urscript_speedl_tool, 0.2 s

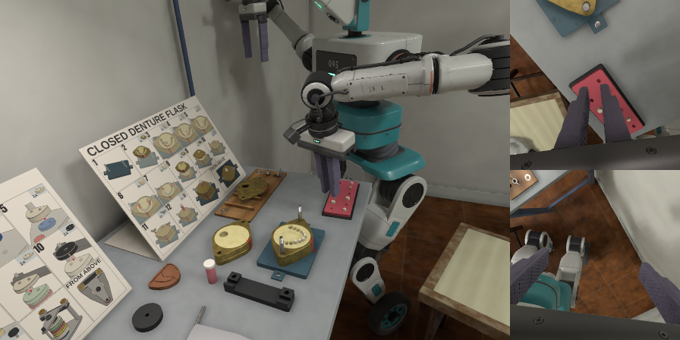R -11 161 1182, 0 100 0, -41 0 91, 128. L 148 417 667, 14 98 12, -65 0 76, 17. Base. Camera 497, -4 46 89, 100 9 0

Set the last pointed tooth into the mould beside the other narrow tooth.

speedl(in_tool([0.000, 0.000, 0.000, 0.00, 0.00, 0.00]), a=5) # right
rq_move(0) # right
speedl(in_tool([-0.259, 0.047, 0.075, -0.22, -0.30, -0.93]), a=5) # left
rq_move(222) # left
set_base([0.000, 0.000, 0.00])
